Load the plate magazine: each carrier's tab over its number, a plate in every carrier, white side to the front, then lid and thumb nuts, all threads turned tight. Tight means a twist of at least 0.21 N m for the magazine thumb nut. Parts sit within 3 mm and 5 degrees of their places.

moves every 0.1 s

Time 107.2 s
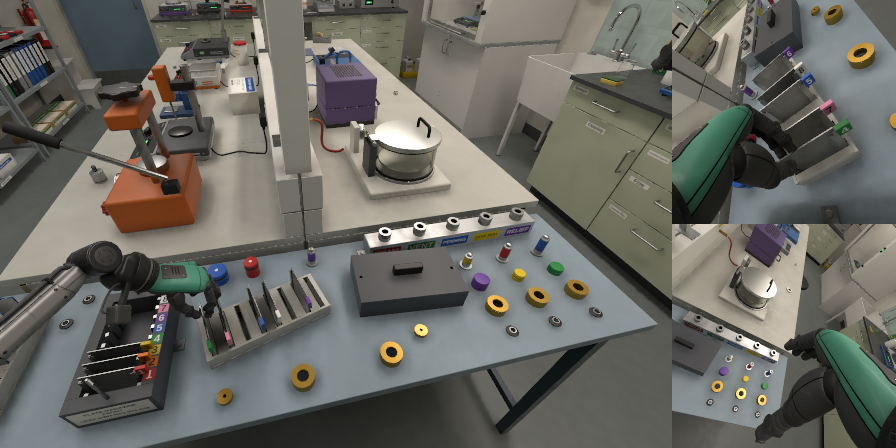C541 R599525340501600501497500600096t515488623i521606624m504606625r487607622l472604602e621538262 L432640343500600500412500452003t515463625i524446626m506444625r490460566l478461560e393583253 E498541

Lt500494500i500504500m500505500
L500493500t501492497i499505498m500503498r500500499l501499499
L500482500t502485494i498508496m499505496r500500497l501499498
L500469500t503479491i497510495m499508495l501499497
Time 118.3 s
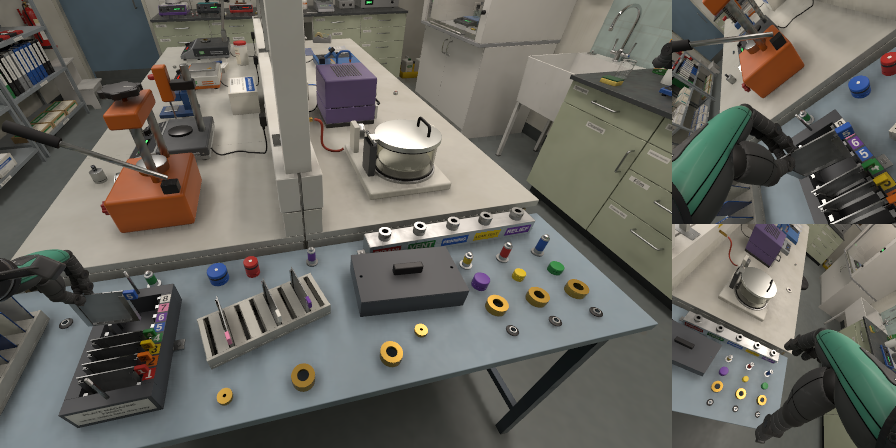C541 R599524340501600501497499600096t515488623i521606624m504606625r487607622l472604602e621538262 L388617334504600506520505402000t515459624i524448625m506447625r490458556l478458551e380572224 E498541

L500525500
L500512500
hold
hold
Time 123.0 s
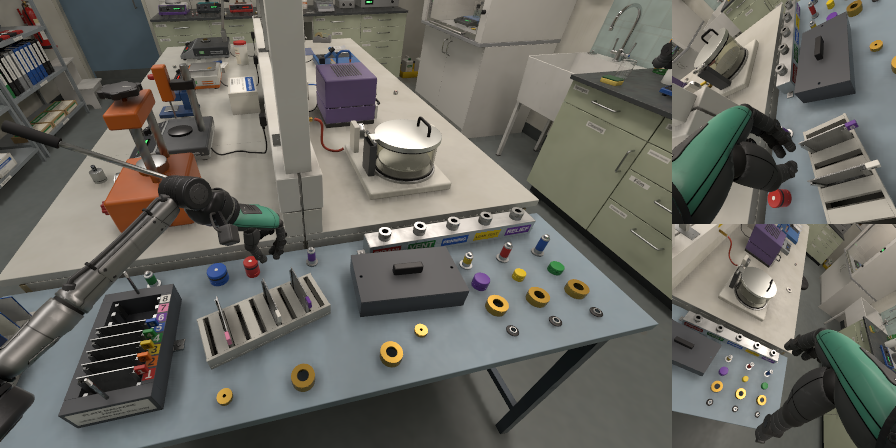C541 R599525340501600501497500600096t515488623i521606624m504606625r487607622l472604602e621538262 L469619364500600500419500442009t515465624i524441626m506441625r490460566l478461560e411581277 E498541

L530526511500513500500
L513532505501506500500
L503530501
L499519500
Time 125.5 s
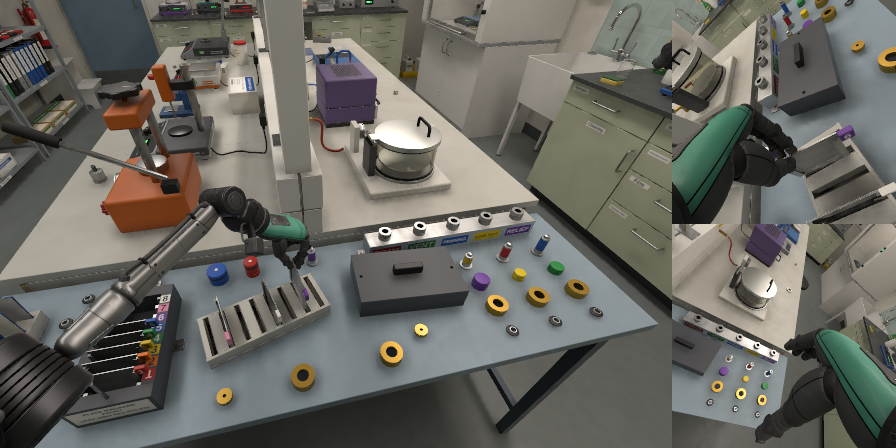C541 R599525340501600500497500600096t515488623i521606624m504606625r487607622l472604602e621538262 L477627367500600501412500453000t515460624i524448626m506447624r490460564l479460558e420581282 E498541

L500437499499495500500m499508496r500500497
L488444496499490500500i497510496r500500497l501500498
L467463490500483499500r500500497l500500498
L448482484500478499500r500500497l500500498
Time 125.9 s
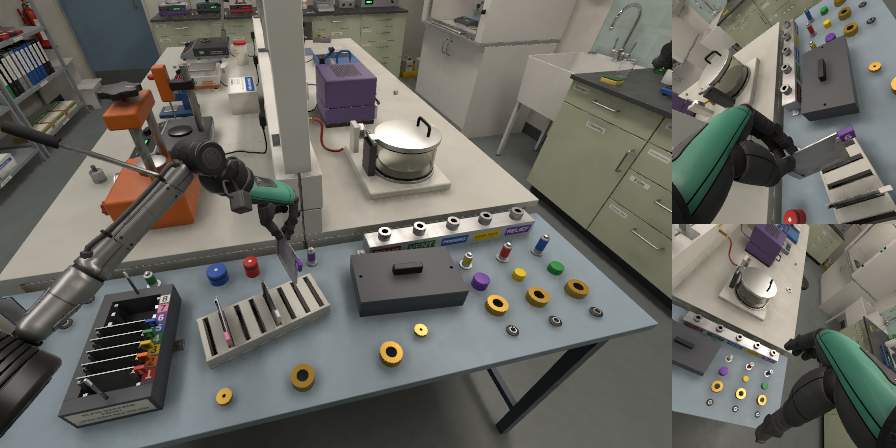C541 R599525340501600500497500600096t515488623i521606624m504606625r487607622l472604602e620538262 L471605365500600501420501440000t515459624i524448625m506447624r490460561l479460555e411577281 E498541

L438493480500476498500
L434498479500476498500r500499497l500499498
L434500479501476499500
L436500480501476499500
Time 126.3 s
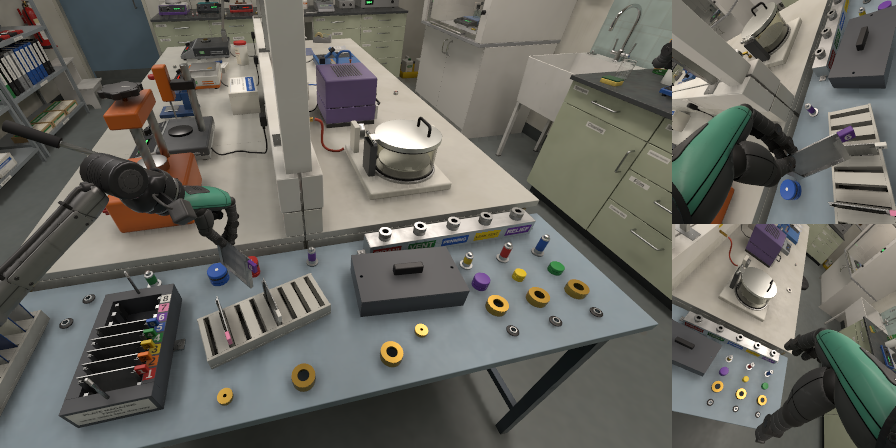C541 R599524340501600501497500600096t515488623i521606624m504606625r487607622l472604602e621538262 L445604357502600502445503416000t515459624i524448625m506447624r490459558l478459553e395578264 E498541

L436500480500476499500r500499498l500499498
L436500480500476499500
L436500480500476499500
L436500480500476498500m500507497r499498499
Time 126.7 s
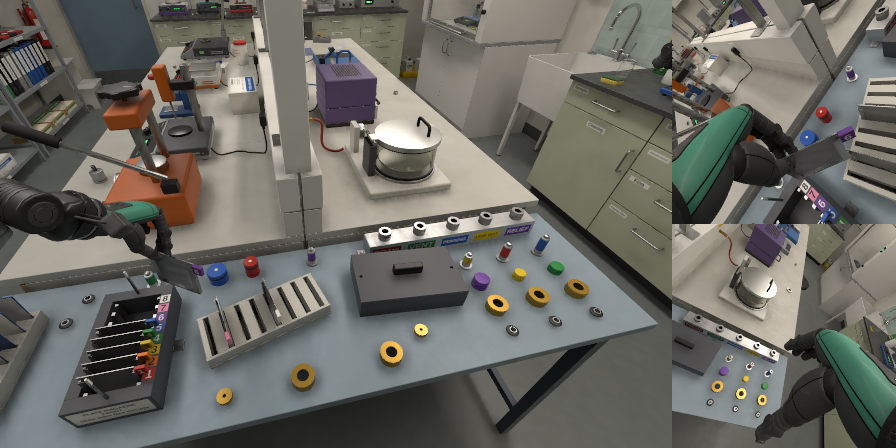C541 R599525340501600501497500600096t515488623i521606624m504606625r487607622l472604602e621538262 L417604349503600504478505403000t515459624i524448625m506447624r490459556l478458551e382572245 E498541

L435499481500476498500
L440503482501478499500
L448512484501479500500
L463524489500484500500
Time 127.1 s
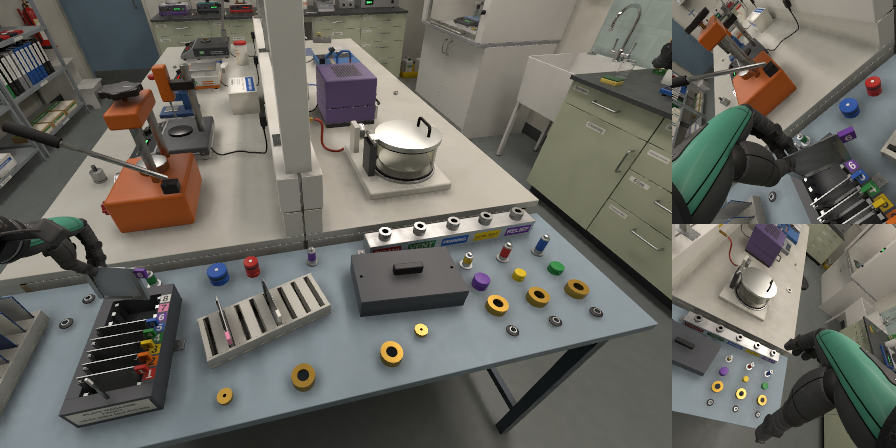C541 R599524340501600501497499600096t515488623i521606624m504606625r487607622l472604602e621538263 L392606342504600507511506401000t515459624i524448625m506447624r490457556l478458551e377566231 E498541

L481536495499490500500
L494540499499495500500
L499538500500497500500
L500527500
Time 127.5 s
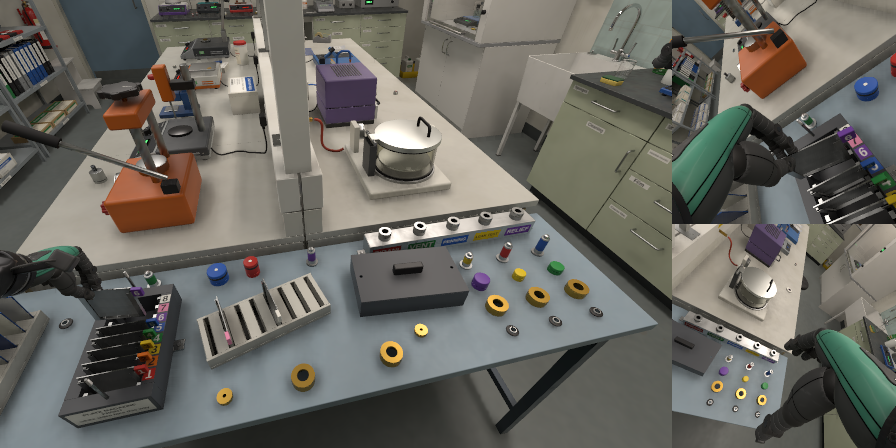C541 R599525340501600501497500600096t515488623i521606624m504606625r487607622l472604602e621538262 L387621340504600507521506402000t515459624i524448625m506447625r490457556l478458551e380572229 E498541

hold
hold
L501499500
hold
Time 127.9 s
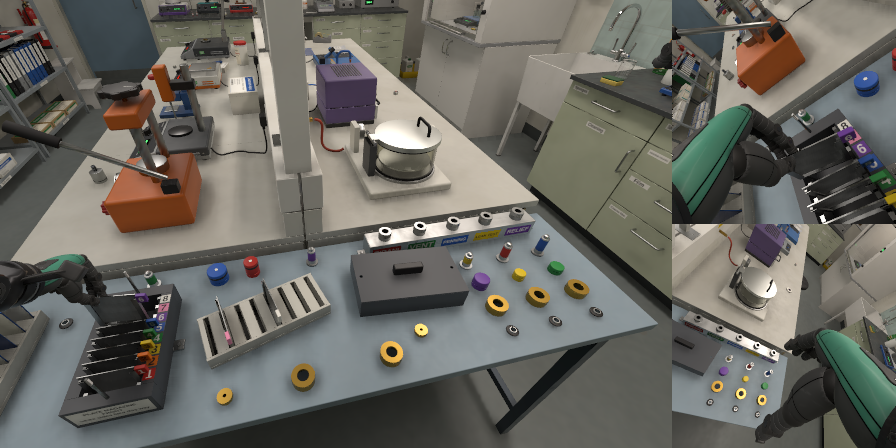C541 R599524340501600501497499600096t515488623i521606624m504606625r487607622l472604602e621538263 L387624340503600507522506403000t515459624i524448625m506447625r490457556l478458551e381574229 E498541

L500502500500498499500
L500504499501495498500
L501507499502494497500
L501509499501495497500
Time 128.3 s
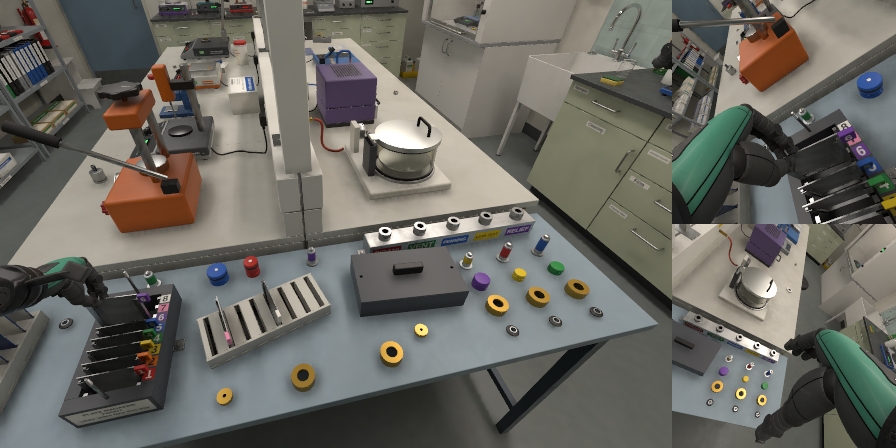C541 R599525340501600501497500600096t515488623i521606624m504606625r487607622l472604602e621538262 L387626340505599508527507404000t515459624i524448625m506447625r490457556l478458551e382576228 E498541

L500513500
L500516500
L500520500
L500521500
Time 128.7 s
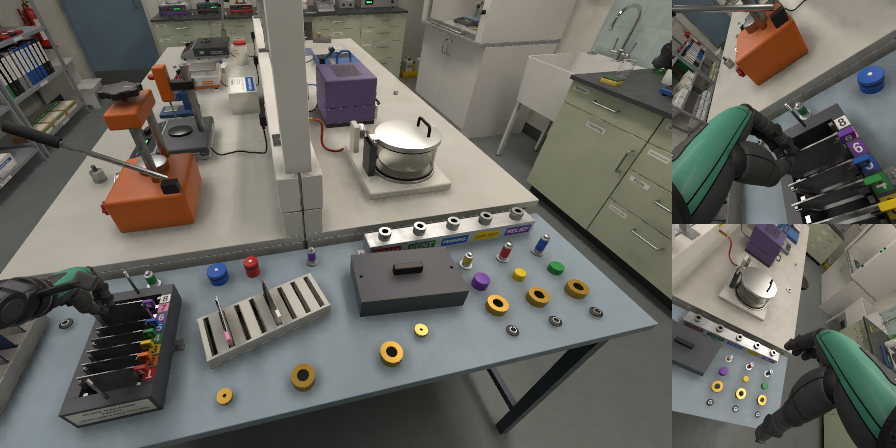C541 R599525340501600501497500600096t515488623i521606624m504606625r487607622l472604602e621538262 L388633340507599508529506405000t515459624i524448625m506447625r490457556l478458551e384579228 E498541

L500519500
L501514500501499500500
L500509500t503482493i497511496
hold
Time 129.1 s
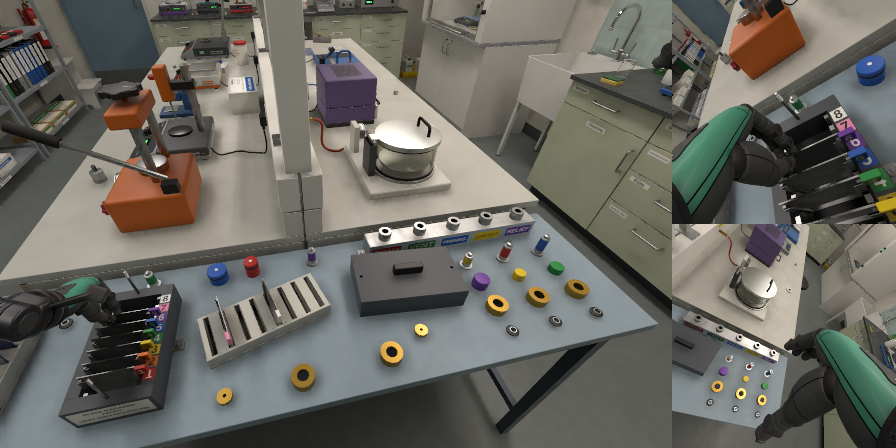C541 R599525340501600501497500600096t515488623i521606624m504606625r487607622l472604602e621538262 L388639340507599509530507405000t515459624i524448625m506447625r490457556l478458551e387581228 E498541

hold
hold
Lt501490497i498505498m500504499
Lt500499500i500499500m500501500
L500500500t500501500m500499500
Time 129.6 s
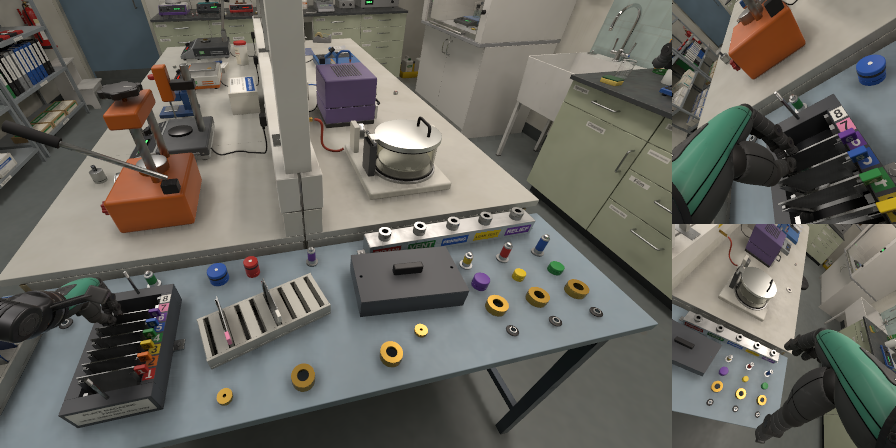C541 R599525340501600501497499600096t515488623i521606624m504606625r487607622l472604602e621538262 L387639340507599509530507405000t515461625i525448626m507446625r490457556l478458551e387582228 E498541

Lt500501500i500498500m500498500
Lt500502500i500498500m500497500
Lt500502500i500497500m500497500
Lt500503500i500497500
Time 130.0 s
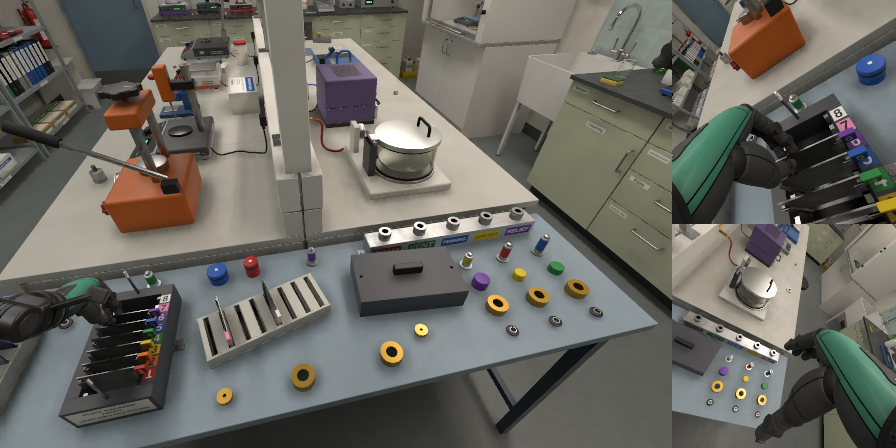C541 R599525340501600501497500600096t515488623i521606624m504606625r487607622l472604602e621538262 L388639340507599509530507405004t515463625i525445626m507443625r490457556l478458551e387582228 E498541

Li500495500r500501502l500500502
Li499496500m500499500r500502506l501502505
Lr500501504l500501503
L500498500l501503504
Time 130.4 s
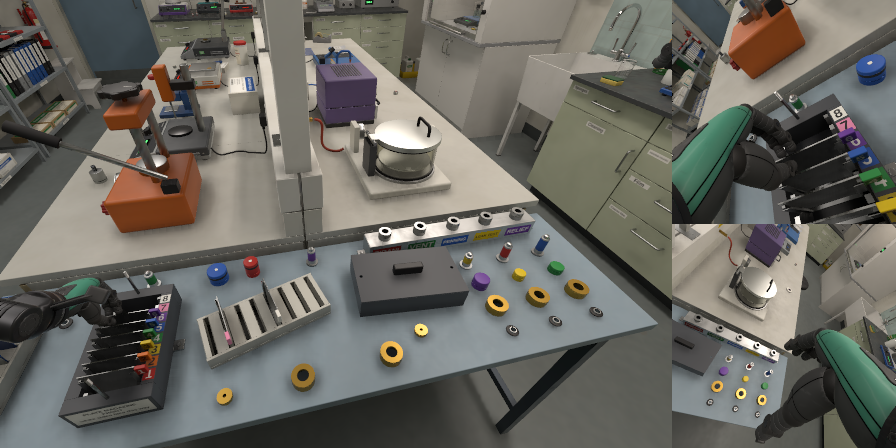C541 R599525340501600501497499600096t515488623i521606624m504606625r487607622l472604602e621538262 L387639340507599509530507405008t515465624i524441626m507442625r490459560l478460555e387582228 E498541

L500495500r501502504l501502503
L500485500l501501504
L500471500
L504460500500503500500r500500502
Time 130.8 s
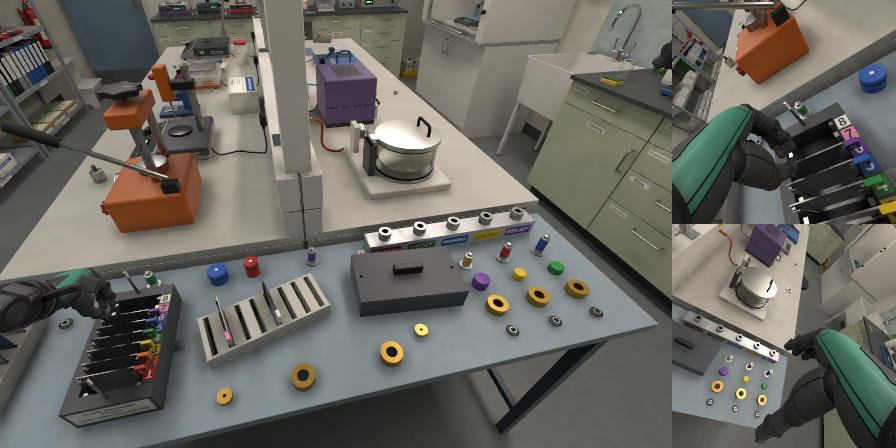C541 R599525340501600500497500600096t515488623i521606624m504606625r487607622l472604602e621538262 L388631340507599510530507405009t515465624i524441626m507442625r491461564l479461559e385579228 E498541

L512455500499508501500l500500501
L522464502499516502500
L533481504499525502500r499499501
L540495505499531502500
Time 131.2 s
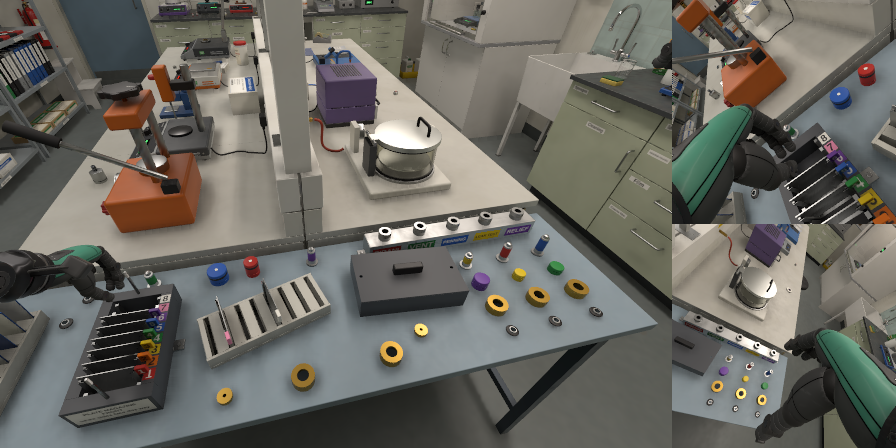C541 R599525340501600501497499600096t515488623i521606624m504606625r487607622l472604602e621538263 L398619341506600506503506400009t515465624i524441626m507442625r490460566l479461560e380572230 E498541

L542499506499533503500
L542500507499533503500
L542500507499533502500
L543500506499533502500
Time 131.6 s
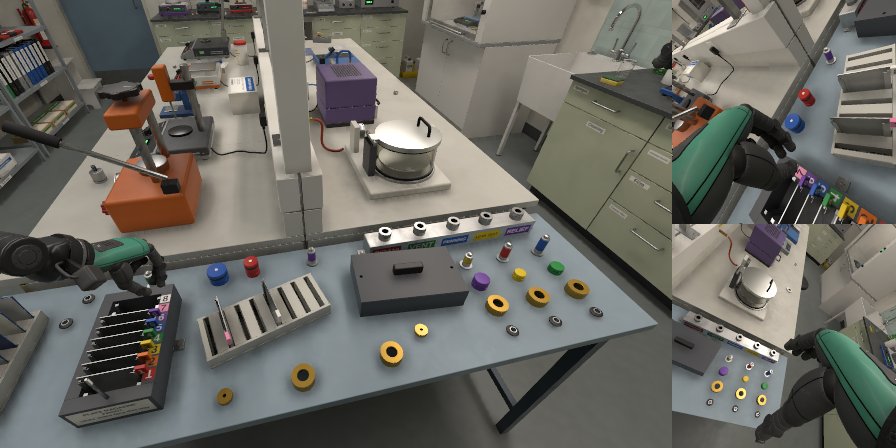C541 R599525340501600501497500600096t515488623i521606624m504606625r487607622l472604602e621538262 L416619343504600502456504410009t515465624i524441626m507442625r490460566l478461560e380571239 E498541

L543500506499532502500
L543501506500532502500
L542501506500533502500
L536508505499529502500
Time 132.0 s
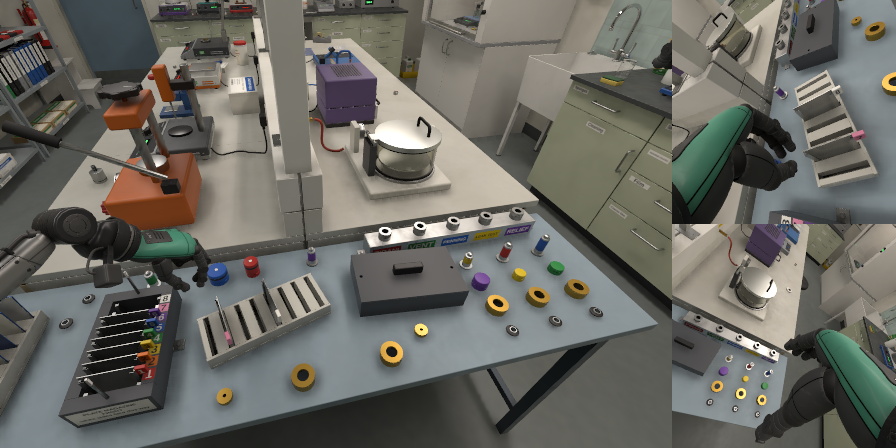C541 R599525340501600501497499600096t515488623i521606624m504606625r487607622l472604602e621538262 L434619346501600500420501440009t515465624i524441626m507442625r490460566l478461560e387576252 E498541

L527519504499520502500
L516528502500512501500
L507532501
L501525500
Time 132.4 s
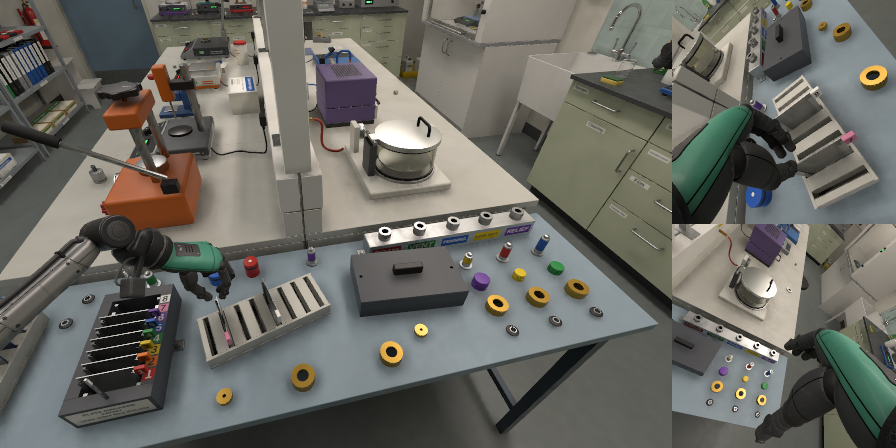C541 R599525340501600501497500600096t515488623i521606624m504606625r487607622l472604602e621538262 L440631346500600500412500453009t515465624i524441626m507442625r490460566l478461560e393581258 E498541

L499513499
hold
L500499500
hold
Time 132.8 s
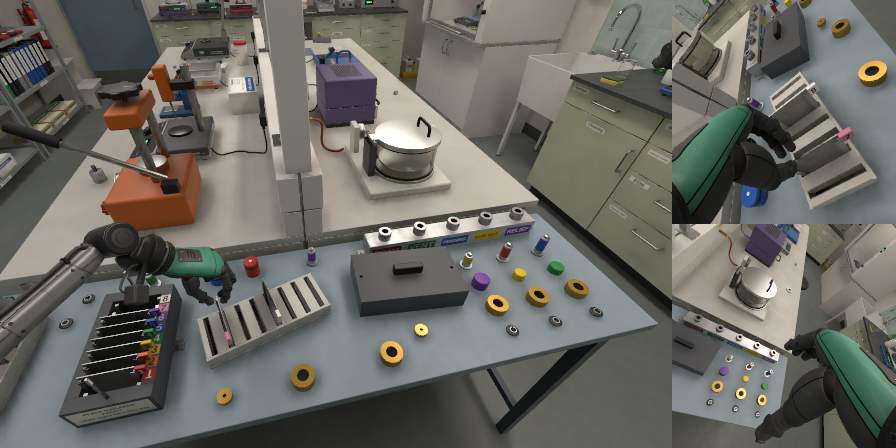C541 R599525340501600501497499600096t515488623i521606624m504606625r487607622l472604602e621538262 L440633346500600500412500453009t515465624i524441626m507442625r490460566l478461560e394581258 E498541

hold
L500506501
L500513502500499500500
L500516501
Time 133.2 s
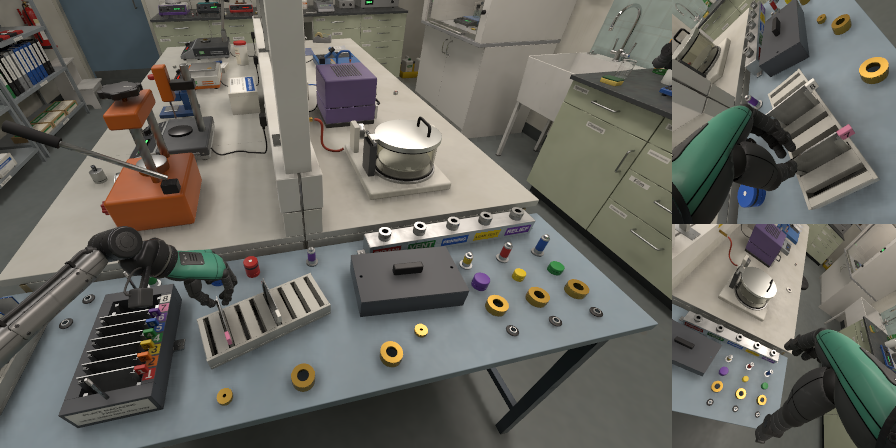C541 R599525340501600501497499600096t515488623i521606624m504606625r487607622l472604602e621538262 L440636347500600500412500452009t515465624i524441626m507442625r490460566l478461560e395582258 E498541

L500514500
L500508500
hold
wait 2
Lt500495500i500506500m500505500
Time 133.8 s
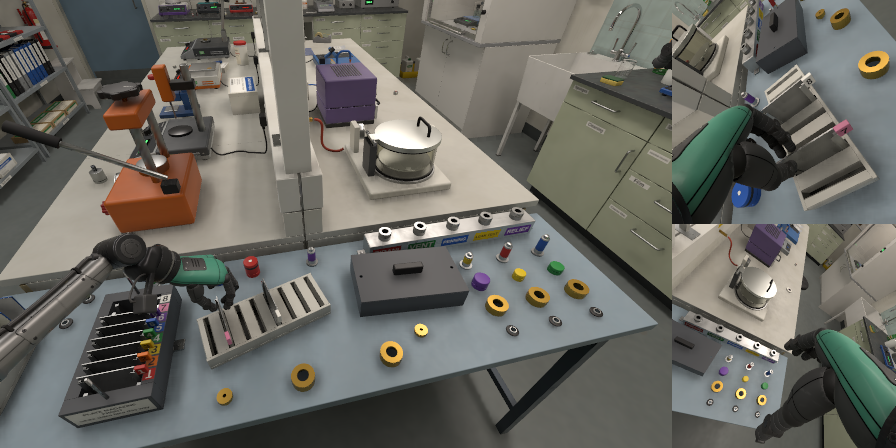C541 R599525340501600501497499600096t515488623i521606624m504606625r487607622l472604602e621538262 L440639347500600500412500452008t515465624i524441626m507442625r490460566l478461560e396583258 E498541

hold
Lt500495500i500507499m500505500
Lt500496500
L500494500t501492497i499504498m499503498r500500499l500500499
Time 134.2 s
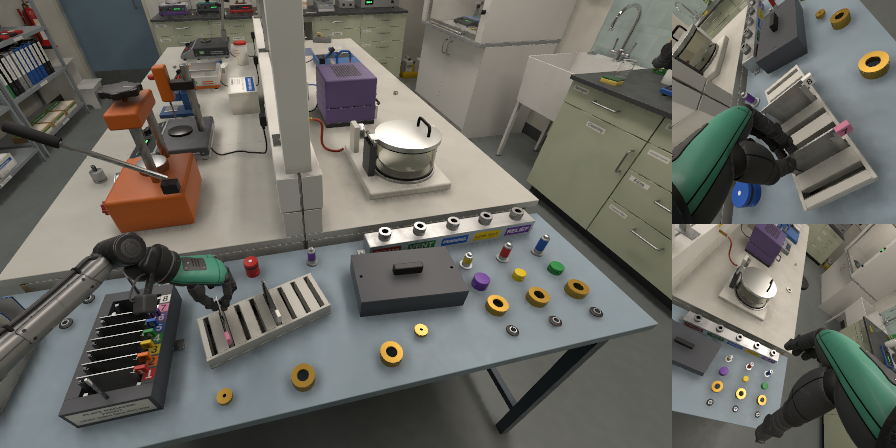C541 R599525340501600501497500600096t515488623i521606624m504606625r487607622l472604602e621538262 L440639347500600500412500452000t515461625i524447626m507446626r490460566l478461560e396583258 E498541

L500482500t501485493i498507497m499506496r500500497l501500497
L500468500t502480491i497509496m499508495
L500457500r500500497l501499497
L500448499500499500500t502482493i498509496m499508496r500500497l501499497
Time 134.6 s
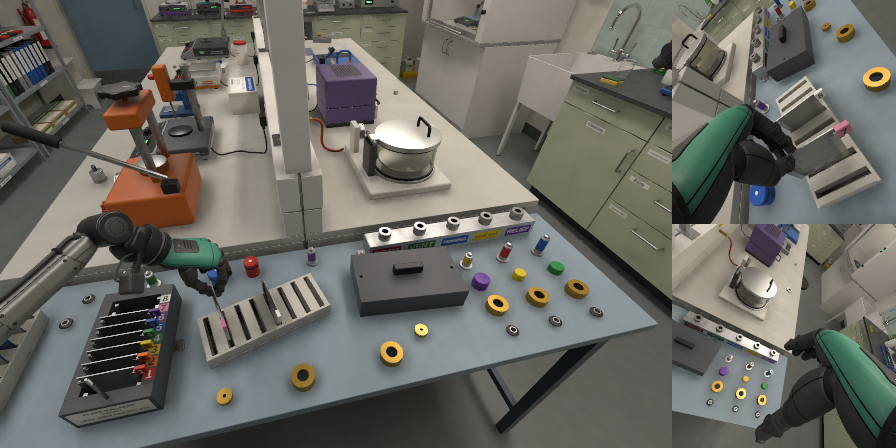C541 R599525340501600500497500600096t515488623i521606624m504606625r487607622l472604602e621538262 L440625347500600500412500452000t515459624i523447625m506447624r490460562l479461556e393580258 E498541

L500440499500496500500i498510496
L493444499500490500500r500500497l500500498
L480460499500482499500
L466478499500476498500r500499497l500500498
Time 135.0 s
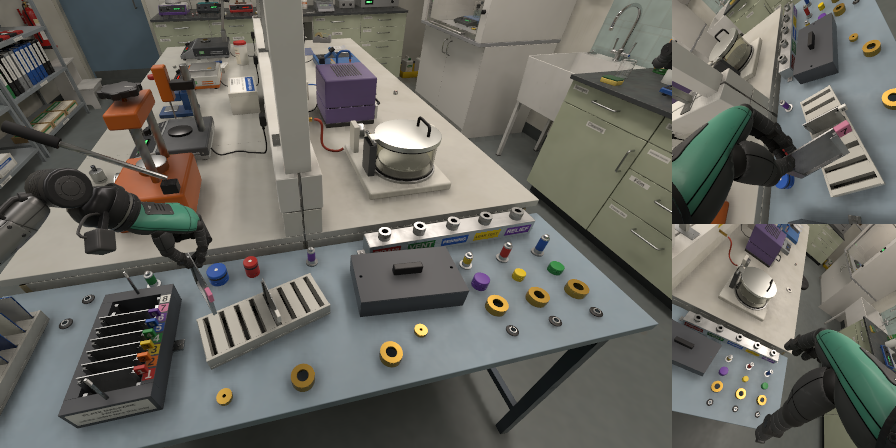C541 R599525340501600500497500600096t515488623i521606624m504606625r487607622l472604602e620538262 L434605347500600501423501436000t515459624i523447625m505447624r490460559l479460554e387574257 E498541

L457491498500472497500
L452498498501470498500
L452500498501470498500r500499498l500499499
L452499499501470498500
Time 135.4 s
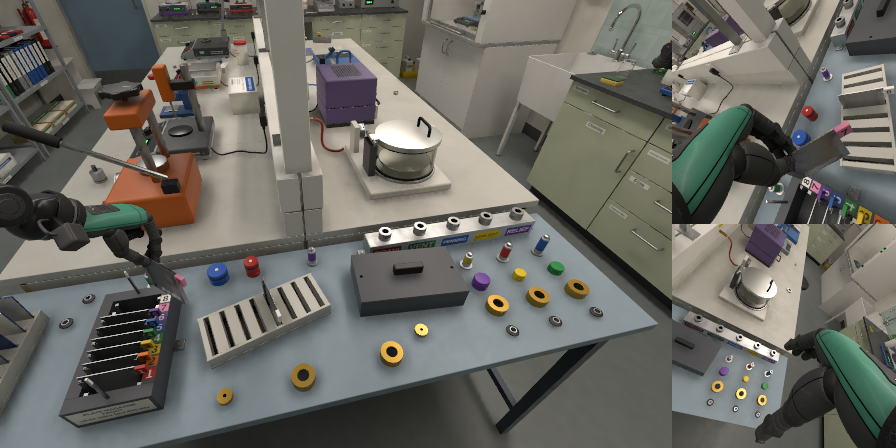C541 R599524340501600501497499600096t515488623i521606624m504606625r487607622l472604602e621538263 L415604346503600503457504410000t515459624i523447625m505447624r490459557l478460552e380568246 E498541

L452499499501470498500
L453499499501470498500r500498499l500499499
L453500499501470498500
L457505499501472499500
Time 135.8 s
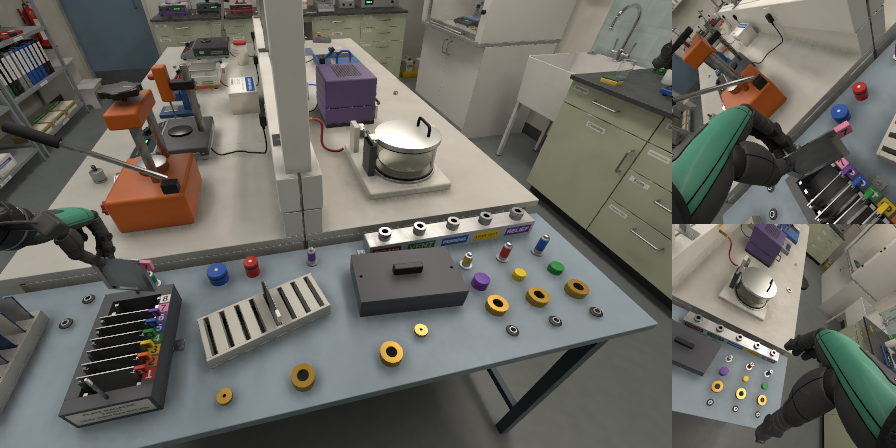C541 R599525340501600501497500600096t515488623i521606624m504606625r487607622l472604602e621538262 L394604346505600506499506400000t515459624i523447625m505447624r490457556l478458551e375563237 E498541

L465513499501476499500
L477524499501483499500
L489535500500490500500
L497539500499495501500
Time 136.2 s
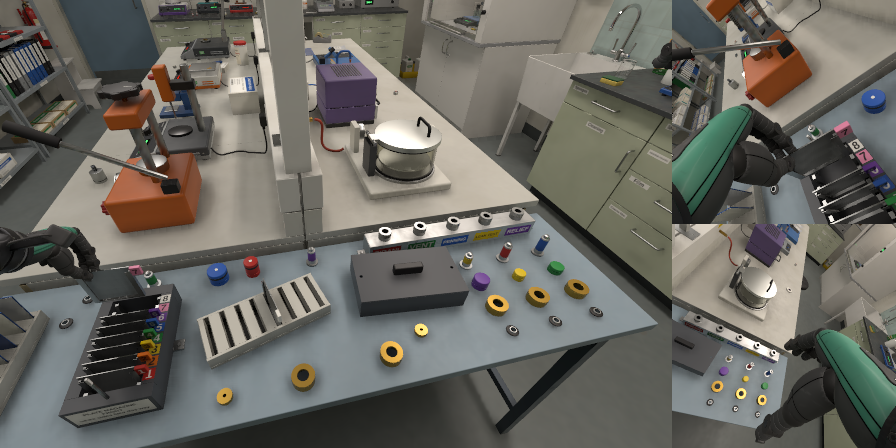C541 R599525340501600501497499600096t515488623i521606624m504606625r487607622l472604602e621538262 L386615346504600507521506402000t515459624i523447625m505447624r490457556l478458551e377566235 E498541

L500535500500497500500
L500525500
L500512500
hold
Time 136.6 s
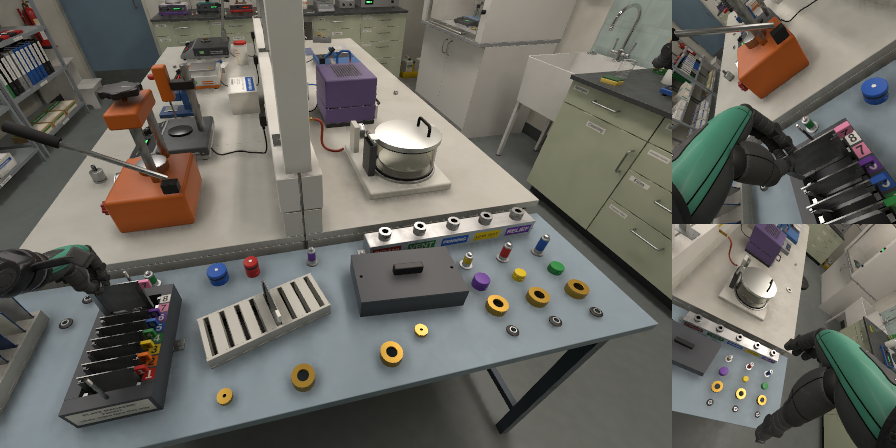C541 R599525340501600501497500600096t515488623i521606624m504606625r487607622l472604602e621538262 L386624346504600507523506403000t515459624i523447625m505447624r490457556l478458551e380571235 E498541

L500499499500500501500
hold
hold
L501506500500501499500
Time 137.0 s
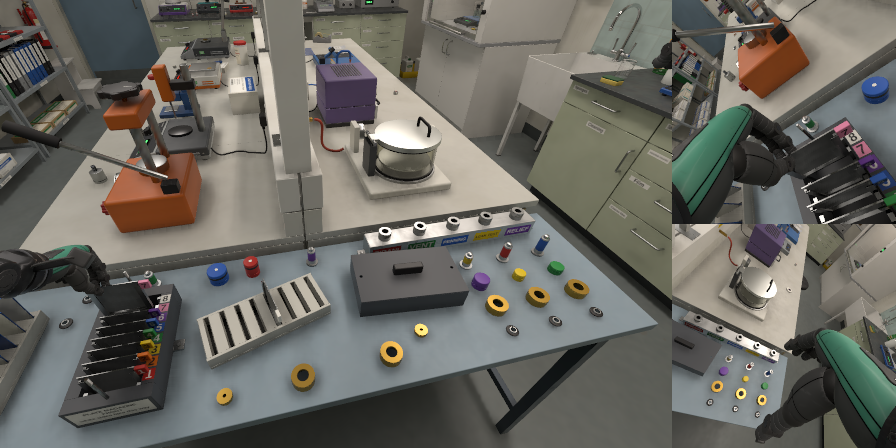C541 R599525340501600501497499600096t515488623i521606624m504606625r487607622l472604602e621538262 L386624346503600507523506403000t515459624i523447625m505447624r490457556l478458551e380571235 E498541

L502513500
L502518500499501499500
L501519500
L500521500500500500500
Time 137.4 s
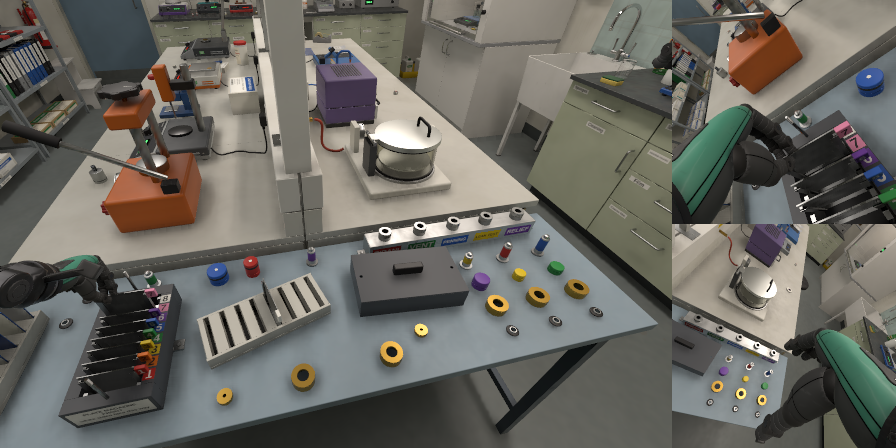C541 R599525340501600501497500600096t515488623i521606624m504606625r487607622l472604602e621538262 L387632346505600506522505402000t515459624i523447625m505447624r490457556l478458551e381574235 E498541

L500523500
L500520499
L500513500
L500507500
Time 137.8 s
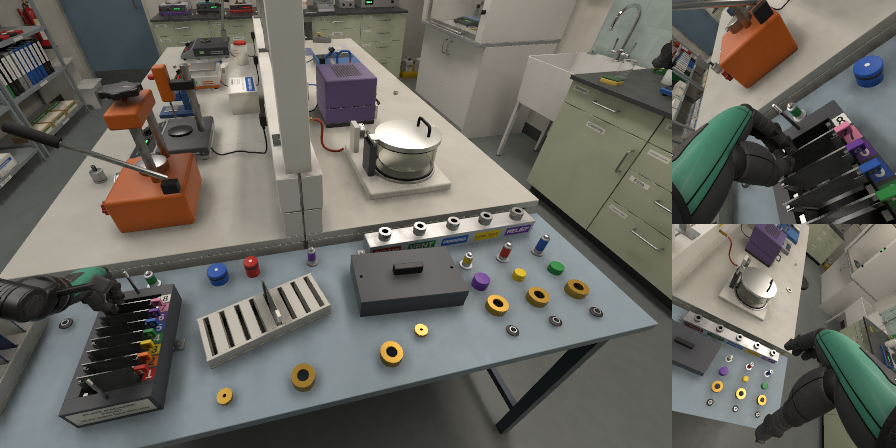C541 R599525340501600501497500600096t515488623i521606624m504606625r487607622l472604602e621538262 L387639346504600506522505403000t515459624i523447625m505447624r490457556l478458551e384577236 E498541

Lt501482493m500507497
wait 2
Lt501491497i499505498m500504498
Lt501500500i500501500m499500500
Lt500501500i500499500m500499500
Lt500501500i500498500m500498500
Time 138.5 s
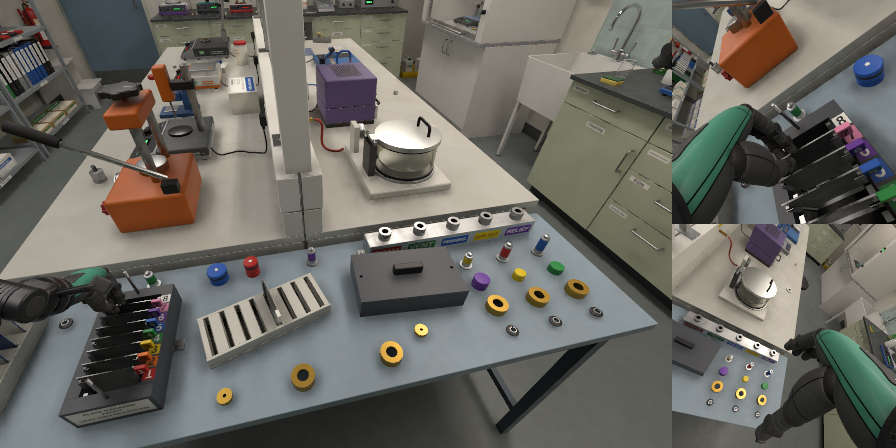C541 R599525340501600501497499600096t515488623i521606624m504606625r487607622l472604602e621538262 L387639346504600506522505403000t515461624i524446626m505446625r490457556l478458551e384578236 E498541

Lt500502500i500498500m500498500
Lt500502500i500497500m500497500
hold
Lt500502500i500497500r500501502l500501501
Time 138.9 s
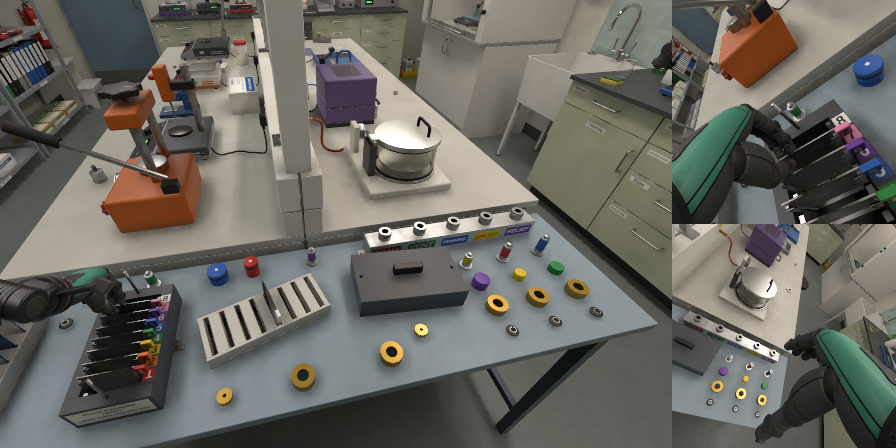C541 R599525340501600501497500600096t515488623i521606624m504606625r487607622l472604602e621538262 L387639346504600506522505403005t515463624i523443625m506443625r490457556l478458551e384578236 E498541

Lt500502500m500499500r500502506l501502505
Lr500502504l501501504
L500498500l500501503
L500496501r500500502l500500502
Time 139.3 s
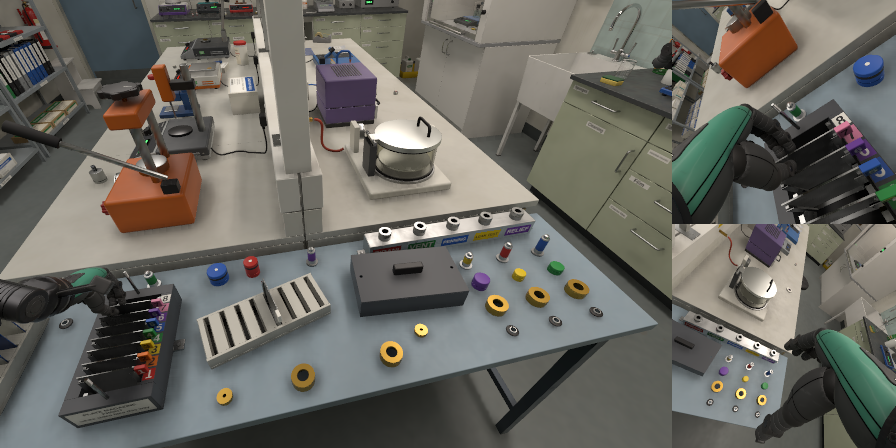C541 R599525340501600501497500600096t515488623i521606624m504606625r487607622l472604602e621538262 L387639346504600506522505403008t514464624i524441625m506442625r490459560l478460555e384578236 E498541

L500488500
L500475500m501499500r500500502
L504462500500502500500r500500502l500500502
L511452501500504500500
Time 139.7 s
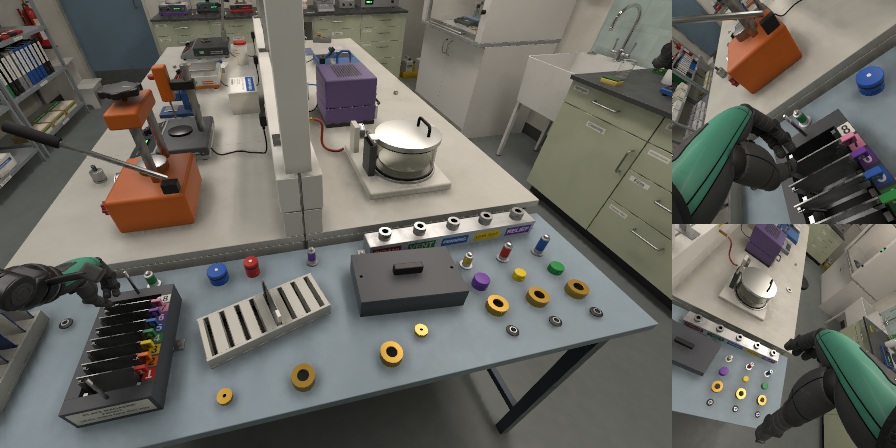C541 R599525340501600500497500600096t515488623i521606624m504606625r487607622l472604602e621538262 L387630346504600507521506402008t514465624i524441625m506441625r490459563l478460557e381574235 E498541

L525459503499511501500r500500502
L544478507499522501500r500500502l501500501
L558494511499529501500
L563500513499531502500r500501501
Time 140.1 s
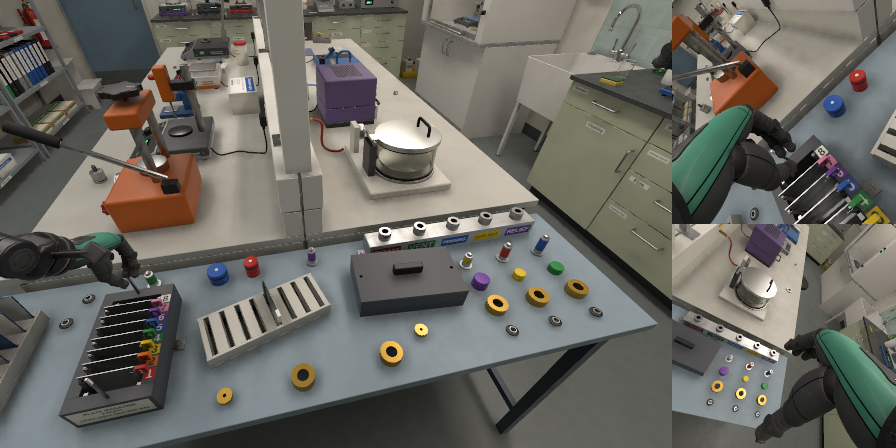C541 R599524340501600501497499600096t515488623i521606624m504606625r487607622l472604602e621538263 L403619349504600504494505400008t514465624i524441625m507441625r490459565l479460559e380571240 E498541

L564500513499532502500r500501501l500501501
L565500512499532502500
L565500512500532501500
L565500512500531501500
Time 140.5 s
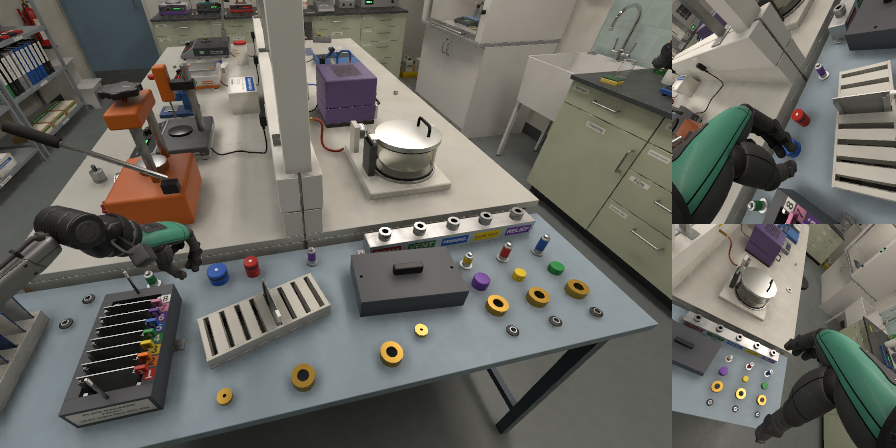C541 R599525340501600501497500600096t515488623i521606624m504606625r487607622l472604602e621538262 L431619353502600502449503414008t514465624i524441625m507441625r490460566l479461559e388577254 E498541

L564500512499531501500
L563501512499531502500
L554508510500527502500
L538520507500519501500
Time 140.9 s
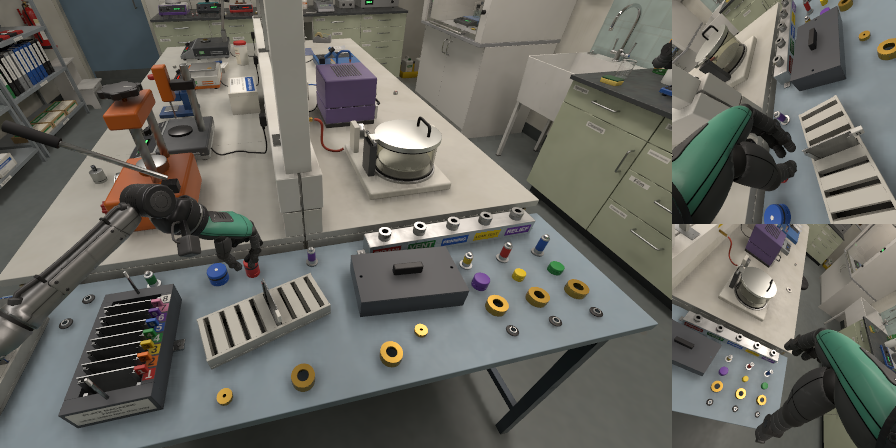C541 R599525340501600501497500600096t515488623i521606624m504606625r487607622l472604602e621538262 L456620358500600500418500443008t514465624i524441625m507441625r490460566l478461560e402580270 E498541

L521529504500510500500
L508531502500504500500
L501524500
L499512499
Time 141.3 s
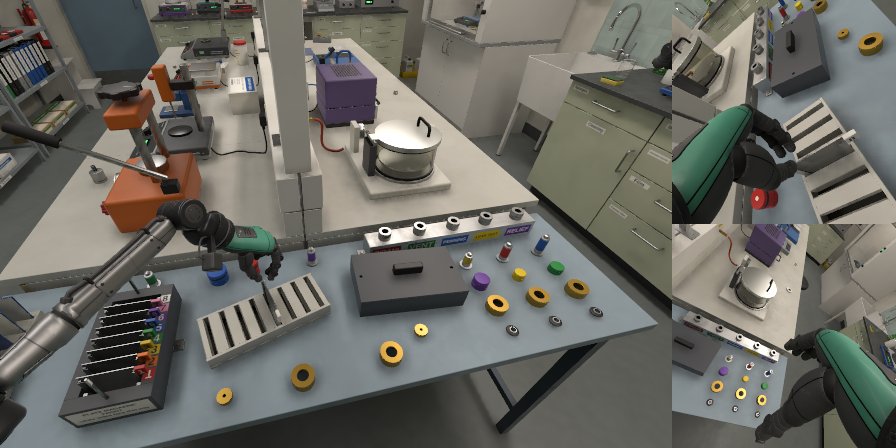C541 R599525340501600501497499600096t515488623i521606624m504606625r487607622l472604602e621538262 L462632359500600499412499452008t514465624i524441625m507441625r490460566l479461560e408583273 E498541

hold
hold
hold
L500507500
